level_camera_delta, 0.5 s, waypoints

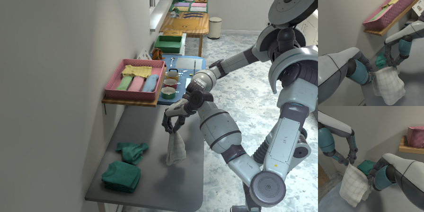R 73 924 1166, -5 80 -60, -99 -11 -7, 0, tips 22 54 151, 30 70 155, 6 65 153. L 62 858 1068, -9 100 -3, 92 7 -39, 0, tips 22 -52 151, 28 -70 154, 6 -66 153. Base. Camera 1892, -1 56 83, 100 1 0

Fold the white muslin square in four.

R499499488473498499500t503524489i499479491m501494497 L502478507492499503500t503475489i501519492m501507497 B500500500
